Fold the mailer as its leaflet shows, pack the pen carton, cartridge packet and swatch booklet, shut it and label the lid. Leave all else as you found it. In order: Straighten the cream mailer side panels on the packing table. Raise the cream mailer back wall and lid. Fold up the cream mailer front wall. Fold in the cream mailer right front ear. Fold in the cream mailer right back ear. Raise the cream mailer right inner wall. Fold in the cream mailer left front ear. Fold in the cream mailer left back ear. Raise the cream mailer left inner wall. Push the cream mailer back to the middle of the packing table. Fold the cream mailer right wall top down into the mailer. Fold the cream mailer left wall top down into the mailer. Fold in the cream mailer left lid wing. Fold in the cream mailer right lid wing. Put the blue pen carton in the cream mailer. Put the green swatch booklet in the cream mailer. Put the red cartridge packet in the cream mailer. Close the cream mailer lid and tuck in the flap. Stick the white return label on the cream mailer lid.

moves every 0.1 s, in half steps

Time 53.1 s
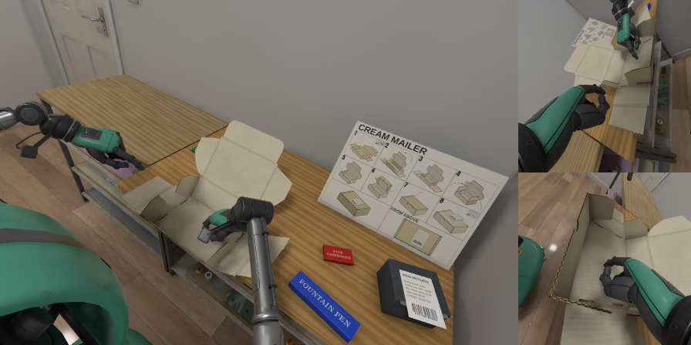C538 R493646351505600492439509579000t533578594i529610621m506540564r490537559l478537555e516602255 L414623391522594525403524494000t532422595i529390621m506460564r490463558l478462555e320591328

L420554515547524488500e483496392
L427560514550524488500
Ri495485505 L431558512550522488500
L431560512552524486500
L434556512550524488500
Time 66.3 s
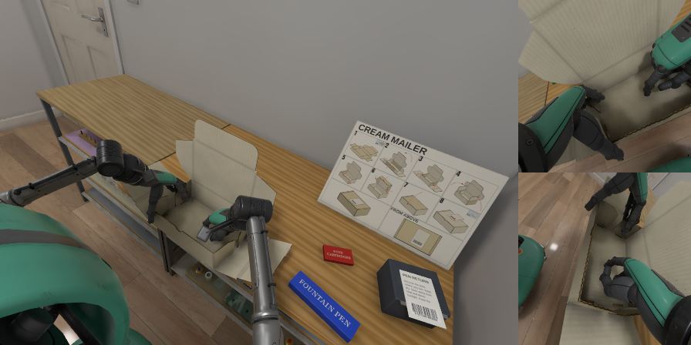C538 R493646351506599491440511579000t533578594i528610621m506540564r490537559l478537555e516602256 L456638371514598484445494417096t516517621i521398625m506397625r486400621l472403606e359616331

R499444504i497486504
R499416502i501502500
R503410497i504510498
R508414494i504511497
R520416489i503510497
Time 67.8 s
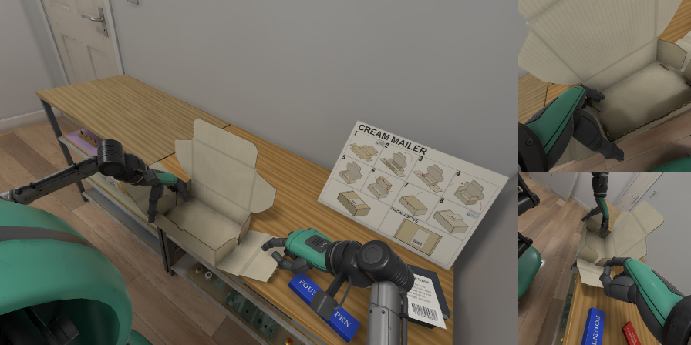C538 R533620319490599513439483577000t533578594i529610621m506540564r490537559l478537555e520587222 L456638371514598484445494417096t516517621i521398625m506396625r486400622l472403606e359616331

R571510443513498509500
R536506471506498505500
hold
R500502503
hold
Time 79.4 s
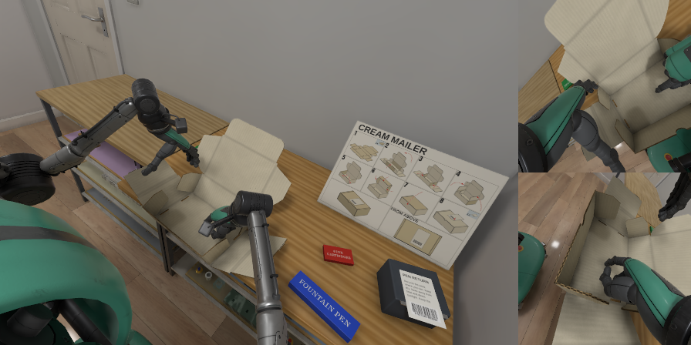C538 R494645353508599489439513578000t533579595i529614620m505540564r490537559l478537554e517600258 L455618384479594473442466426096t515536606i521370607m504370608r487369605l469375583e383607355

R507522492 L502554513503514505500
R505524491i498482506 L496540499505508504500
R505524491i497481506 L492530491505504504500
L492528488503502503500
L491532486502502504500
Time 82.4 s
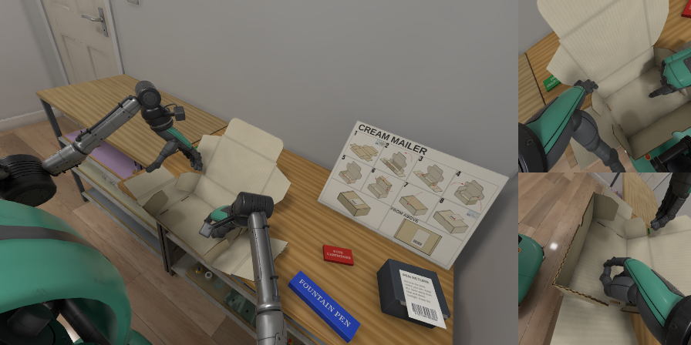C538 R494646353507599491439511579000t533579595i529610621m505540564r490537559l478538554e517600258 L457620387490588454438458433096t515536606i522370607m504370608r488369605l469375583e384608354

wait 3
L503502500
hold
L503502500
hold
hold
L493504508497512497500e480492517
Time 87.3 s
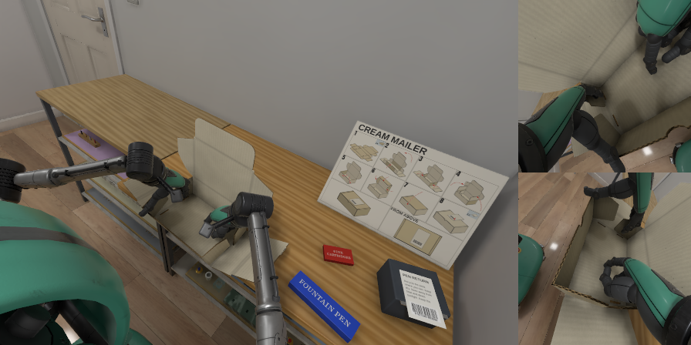C538 R494646353507599491439511578000t533579595i529610621m505540564r490537559l478538554e517600258 L452638375471596501444484418096t515533609i521390622m507386620r485387618l472392600e370609352

L503504505503502500500t500492506i500506502
L505504507t500497502i500500501m498501500r502505503l500502501
L505504507501500498500t500499500i500497499m498500500
L506504508503500497500r502504502
L505506507504502498500i500499499
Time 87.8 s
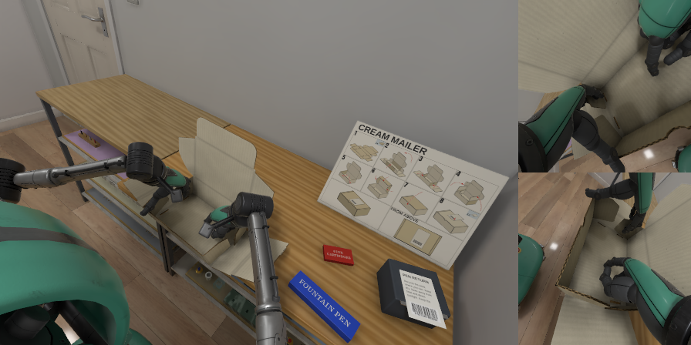C538 R494646353507599491439511578000t533579595i529610621m505540564r490537559l478538554e517600258 L453638376473596503444487418096t514533609i521393622m506389621r486390621l473397603e370609352

L503506505
hold
hold
L502504504499500502500
L502502504496500505500
L503502503493500505500
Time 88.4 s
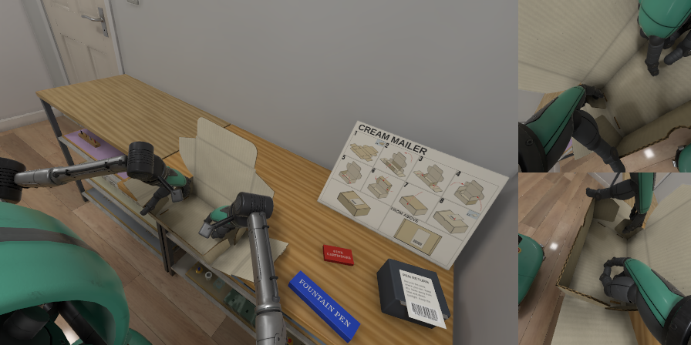C538 R494646353507599491439511578000t533579595i528610621m505540564r490537559l478538554e517600258 L453638376472596502444485419096t515533609i521393622m507389621r485391621l473397603e370608353

L503500503493500505500
L502500504493500505500
L502498504492500506500r502501500l499497499
L503498503492500506500t500498501r502497498l499494496
L503500503492502506500t500497502i500502501m498500501
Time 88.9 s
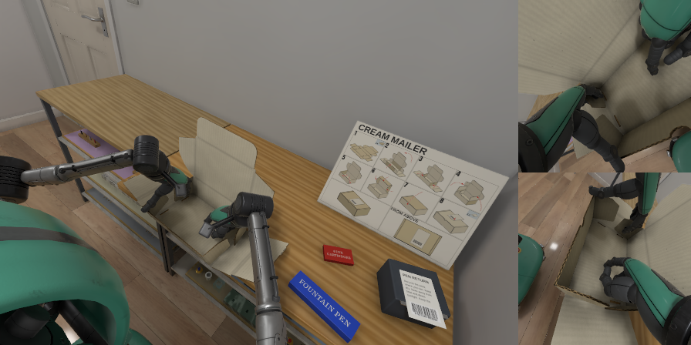C538 R494646353507599491439511578000t533579595i529610621m505540564r490537559l478538554e517600258 L453637376468595496445478420096t515530611i521393622m507387620r486392621l472395602e373608354

L503500503t500497502
Lt500497502i500502501m498502501
Lt500496503i500502501m498503501
R502502501500500500500 L502500501500500500500t500496503i500502501
Lt500495502m497504501
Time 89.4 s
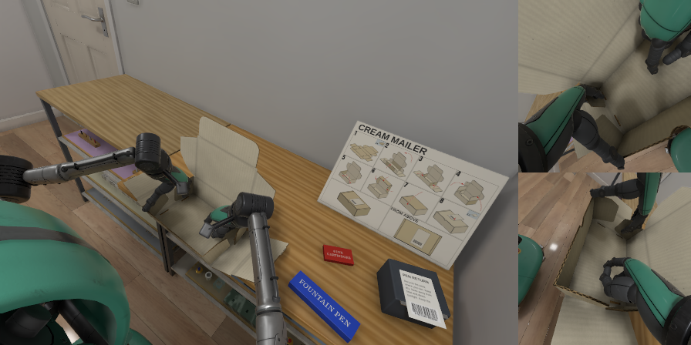C538 R493645353505600493439509579000t533579595i527601624m505540564r490537559l478538554e517600257 L453637376467594495444476420096t515525615i521396624m507387621r485389619l471391599e373608354

R503504500i499486502 Lt500496502i500505502m497508504r502509502l501507505
Ri500494500 L502502501t500496502i500505502r502511502l501509506
Ri500497500 Lr502510502
Ri500501500
R504508495495500496500i500503500
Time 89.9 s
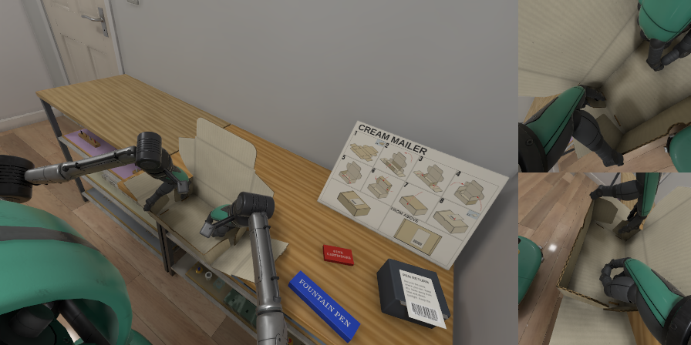C538 R494645354505600493439509579000t533579595i527593625m505540564r490537559l478538554e517600257 L453636376467594494444475421096t514522617i521401626m506392624r486399621l472400605e374608354

R508518491489500491500i501504500 L500506503502500501500
R510526488483500486500i501506499 Lt501498501i500494498m498498499r502489498l500494497
R508530488484500488500i500506499 L500508503i500490496l500491494
Ri500505499 Lt501500501i500494498m498501500r502497499l500494496
R505532491i500503500 Lt501500500i500505501m498506502r502512501l500506503
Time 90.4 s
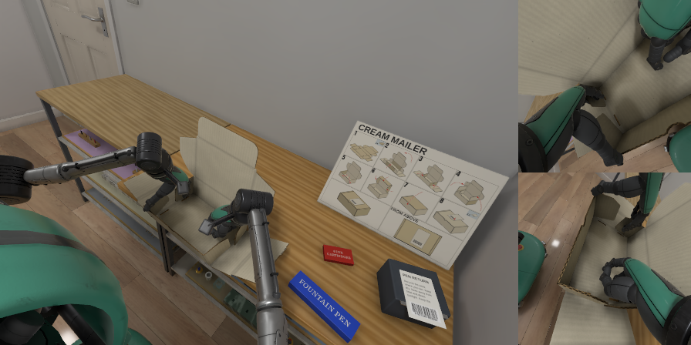C538 R495644352509599489439514578000t533579595i528600624m505540564r490537559l478538554e517600259 L453636375466594494444475421096t514522617i521393623m506390623r485391620l473395602e374608354

Ri500504500 L502506504502500501500t501498501i500509503m498507502
Ri500505499 Lt501494502i500509502m498507502
Ri500507498 Lt501496502i500504501
Lt502497501i500501500m498504501
Ri500505499 Lt495498500i500499500
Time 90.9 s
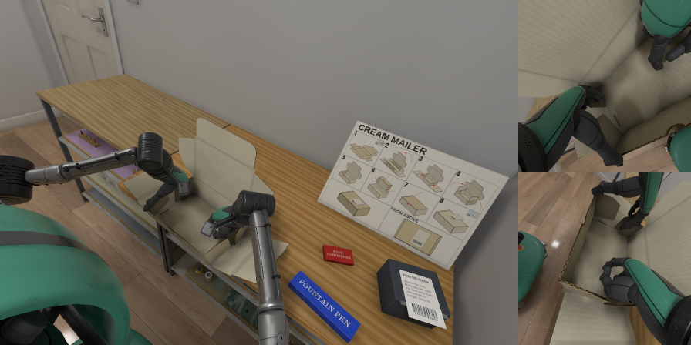C538 R495645352508599489439513578000t533579595i528603623m505540564r490537559l478538554e518600258 L453636376466594495445475421096t513522617i521403626m506395625r485402621l473405607e375608354

Ri500506498 Lt489493502m498502500
Ri500508498 Lt490491503
Ri500509498 Lt496492503
Ri500510497 Lt503495502r502501501
Ri500511497 Lt505497501m497501500r502500500
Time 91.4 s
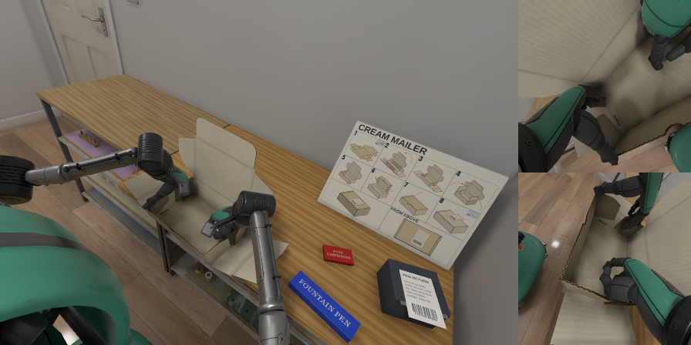C538 R496645352508599489439513578000t533579595i528604623m505540564r490537559l478538554e518600258 L453636375466594494445475420096t506519618i521402626m506395625r485401621l473405607e375608354

Ri500512496 Lt505498501
Ri500512496 Lt505498501
Ri500513495
Ri500514495
Ri500515495
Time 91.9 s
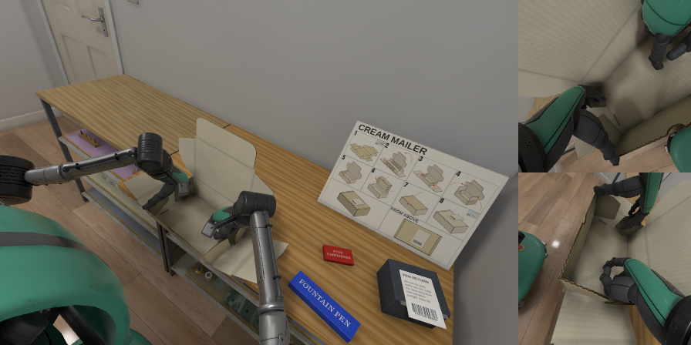C538 R496645352508599489439514578000t533579595i528605623m505540564r490537559l478538554e518600258 L453636375466594495445475420096t508520618i521402626m506395625r485401621l473405607e374608354

Ri500515495
Ri500514494
hold
Ri500504498
Ri500500499 L500504503499500502500
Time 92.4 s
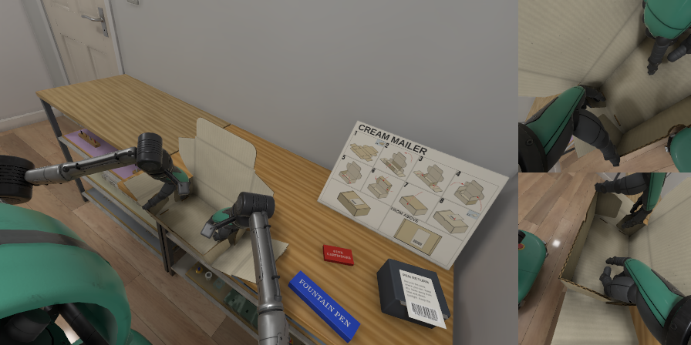C538 R496646352509599488439515578000t533579595i529621617m505540564r490537559l478538554e517600258 L453636376466594495445475420096t508521617i521402626m506395625r485402621l473405607e374608354

Ri500498501
Ri500496501 L502504504499500502500l500499500
Ri501499500 L502504504497500503500t502496502
Ri501497501 Lt502495502
Ri501496502 L500504503t501496502
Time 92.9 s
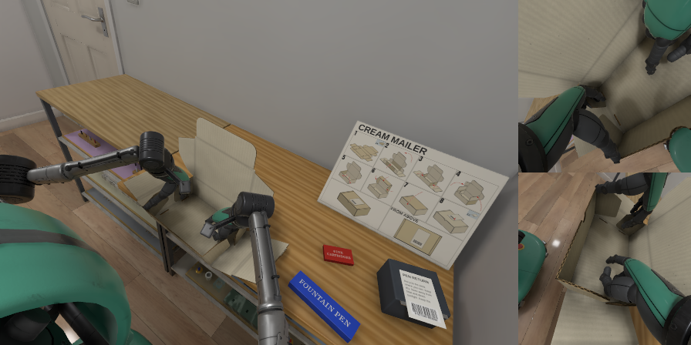C538 R495646352509599488439515578000t533579595i529621616m505540564r490537559l478538554e517600258 L453636376465593493445474421096t510517619i521402626m506395625r485402621l473404607e375608354

Ri500494503 L500502503496500502500t501496501r502499500
Ri500493504 Lt500498501
Ri500492505
Ri500491505
hold
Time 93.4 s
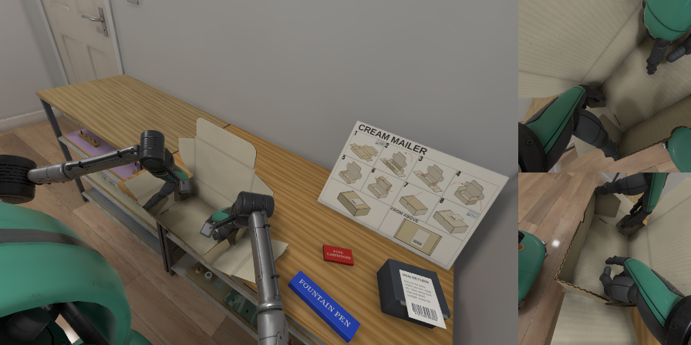C538 R495646352509599489439514578000t533579595i529619617m505540564r490537559l478538554e517600258 L453636376464593492445472421096t511514620i521402626m506395625r485402621l473404607e376608354

R502502501500500500500i500488506 L500502503500500500500
R502502501i500488505 Lr501499500
R502502501i500488505
Ri499491503
Ri499491503 Lr502500500
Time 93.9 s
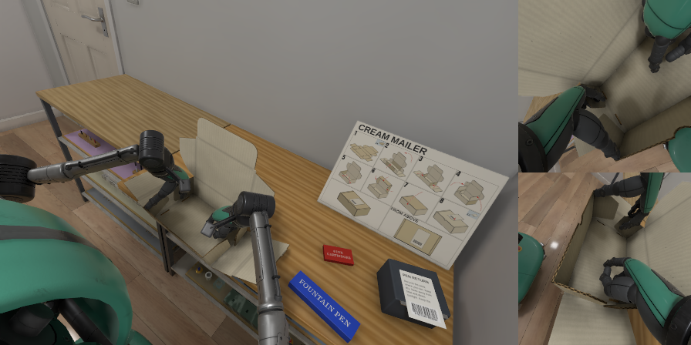C538 R495645353507599490439512579000t533579595i530611621m505540564r490537559l478538554e517600258 L453636376465593493445473421096t511514620i521402626m505395625r485401621l473404607e375608354

Lt502499501
Ri498491503 Lt498503500
Lt498502500
Ri498491502 Lt500501500
Lt508503500m498500500
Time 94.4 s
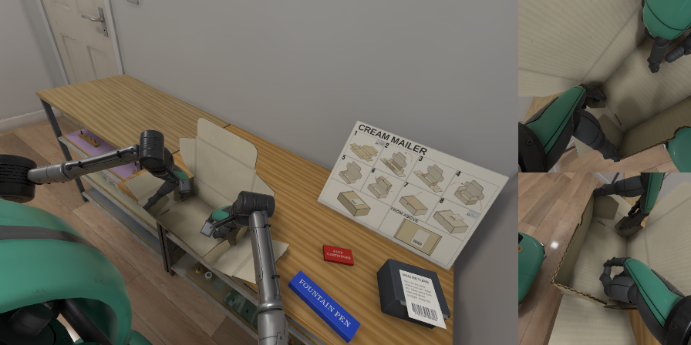C538 R495645353508599490439512578000t533579595i529610621m505540564r490537559l478538554e517600258 L453636376465593492445473421096t510516621i521402626m505395625r485402621l473404607e375608354

Ri498491502 Lt509504500
Lt508504499
Ri499492502
Lt502502499
Ri499494502 Lr502501500
hold
Lt502500500
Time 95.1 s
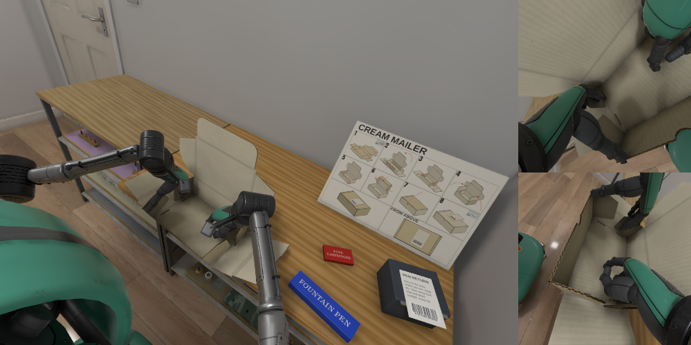C538 R495645353507599490439512578000t533579595i529607622m505540564r490537559l478538554e517600258 L453636376465593492445473421096t520521620i521402626m505395625r485402621l473404607e375608354

Ri499496502 Lr502500500
hold
R503510497 L502500501497498503500t499500500m499500500r501500500
R503514497i499497501 L503498503492492506500m500499500r500499500
R503518497i499498501 L502498501492492506500t499501499i500499500m500499500l500499500
R503520497 L497500497t499502498i500498500m500498500r500498500l500498499
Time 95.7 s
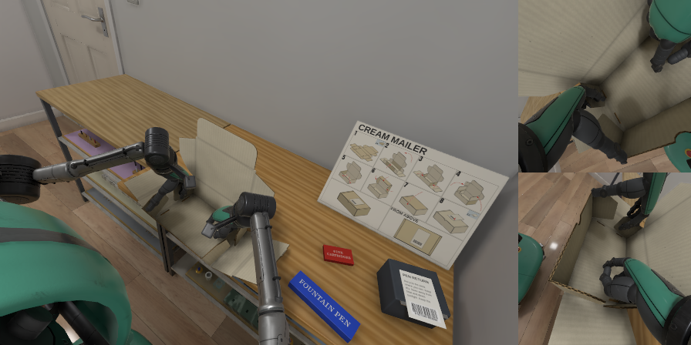C538 R495645353507599491439511579000t533579595i529606623m505540564r490537559l478538554e517600257 L453635376462592487450468420096t520522619i521402626m506394625r485401621l473403606e378608354

R503522497i498499500 L494502495t500503498i500497500m500498500r500497500l500498499
L492502491t500504497i500496499m499496498r500496500l500496498
Ri498500500 L494504492503502500500t498507496i500487494m499492495r502487497l500489494
L495506496505502497500t496502499i500487494m498490494r502487496l499484490
Ri498501500 L498506499508502494500t496496501m498491495r503487495
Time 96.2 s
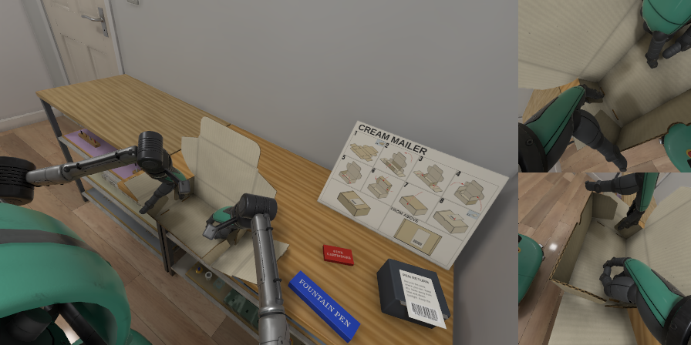C538 R495645353506600492439510578000t533579595i529607622m505540564r490537559l478538554e517600257 L451636373464593491448472419096t517527616i520391623m506385620r485386618l472391599e375608353

Ri498501500 L500506500509504492500t499496502i501491495m497493496r504489494l499492494
Ri498502500 L500506503508504494500t499497502i501492496m497495498r505492495
Lt500498500m496496499r505496497l500499499
Ri498503499 L502502501500500500500t498498500m496497500r506499499
Li500496497m495498500r506501500
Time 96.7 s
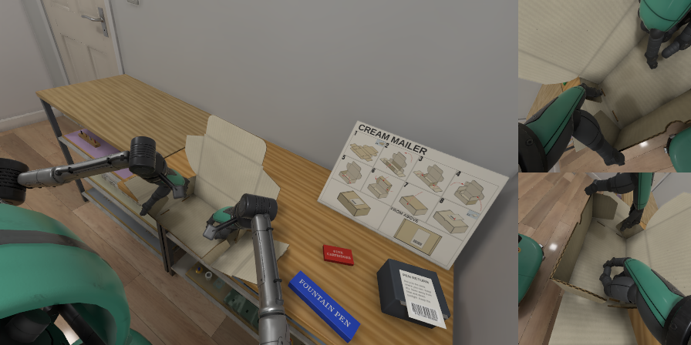C538 R495645353506600492439510578000t533579595i529607622m505540564r490537559l478538554e517600257 L451637373468595496446478419096t516522618i521386621m506382618r485378613l472389597e372609352

Ri498504499 L502502504m495499501r506503501
Lt500498501i500506503m496501501r504505502l500506504
Ri497504499 L502502507t500496502i500507503m497507505r502510506
L505504510502500501500t500501500m498505503r502512507
Ri498504498 L506504511503500500500m498505503r502505503
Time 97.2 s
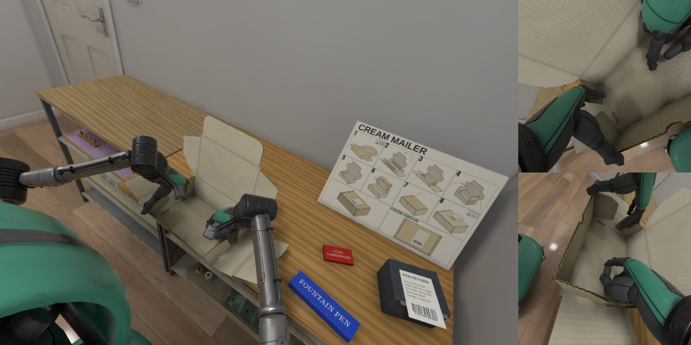C538 R495646353506599492439510578000t533579595i528612621m505540564r490537559l478538554e517600257 L452637374468595496446478419096t515523618i521395624m506388622r485389619l473398603e372609353

Ri499502499 L505504510504502498500m498506503r502505503
Ri499500500 L503504508505502497500t500494502i500503501m498500500r502507502l499500500
Ri499499500 L503506505505502497500t500484505i500508502m498502500r502508502
Ri499498501 L502506504t501475506i500513503m498503499
Ri499497501 Lt501478505i500510502m498503500
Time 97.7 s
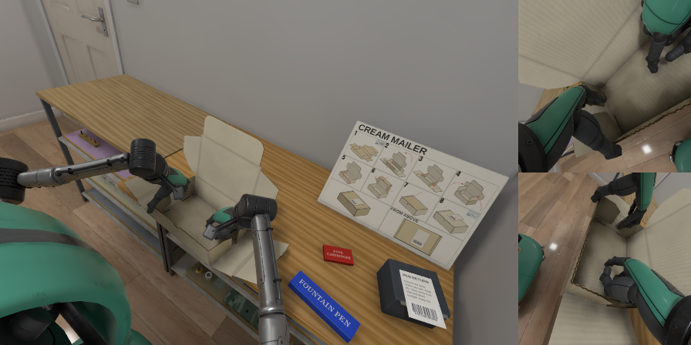C538 R495646353506599492439510579000t533579595i528613620m505540564r490537559l478538554e517600257 L453637375470596500444483419090t515506623i521410628m506393623r486396621l473400604e371609353

Lt501483503i500506501m498505502r502504500l499500500
Ri500497501 L500502503500500500500t500490502m498504502
Ri500496501 Lt500493501i500498499r502503500
Ri500496502 Lt500491502i500499499m498505502r502504500l500501500
R500516497i500497502 Lt510505501i500499500m500499500r500499500l500499500
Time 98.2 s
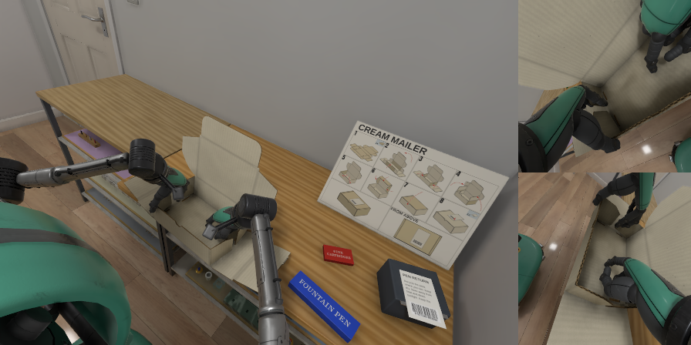C538 R495646353506599492439510579000t533579595i528612620m505540564r490537559l478538554e517600257 L453637375471596500444483419081t515502624i520417629m506396625r486400621l473403606e371609353

Ri500496502 Lt510498502
Ri500495502 Lt509498502r500497500
Lt508494502i500499500r501500500
Ri500495502 Lt507493501m499501500
Ri500495502 Lt505500500r500502500
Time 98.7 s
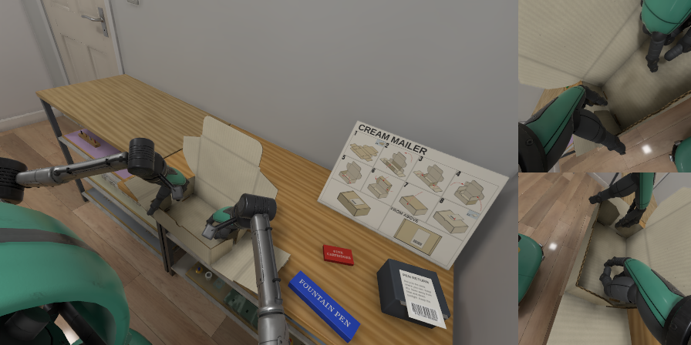C538 R495646353506599492439510579000t533579595i528611621m505540564r490537559l478538554e517600257 L452637375471596500444483419092t522511623i520414629m507394624r485398621l472401605e371609353

Ri500494502
hold
L503504503t497498501
Ri500494502 Lt495497501
Ri500493503
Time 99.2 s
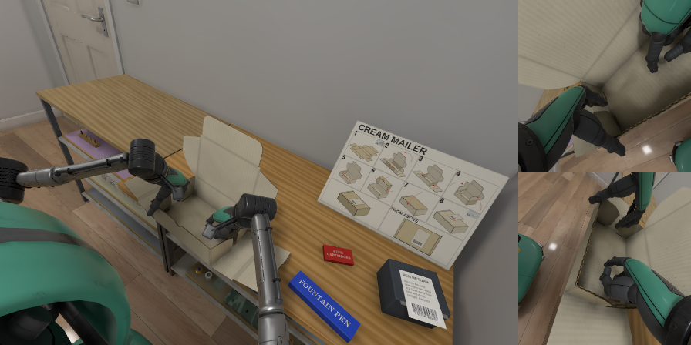C538 R495646353506599492439510579000t533579595i529611621m505540564r490537559l478538554e517600257 L453637375471596500444483419093t520512623i520414629m506395624r485399621l472401605e371609353

Lt498497501
L502502504500500500500t500497501
L502504504
L502506504497500503500
Ri501493502 L502510504496500505500
L500510503495498503500
